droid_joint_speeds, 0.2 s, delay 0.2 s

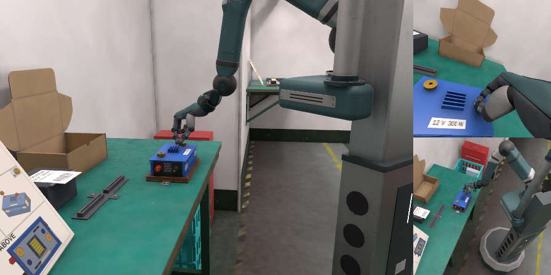R joints -45 45 126 -35 25, 394 374 84, -7 29 -95, 90 43 6, 0, tips 22 43 118, 18 57 124, 7 44 67. Torso joints 719. Base. Camera -555 841 376, 83 -50 -26, -52 -86 -1

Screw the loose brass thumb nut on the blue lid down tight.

[0.01, 0.00, 0.01, -0.01, 0.00, 0.73, 0.000, 0.017, 0.005, -0.002, -0.009, 0.001, 0.000, 0.000, 0.000, 0.000, 0.000, 0.000, 0.00]
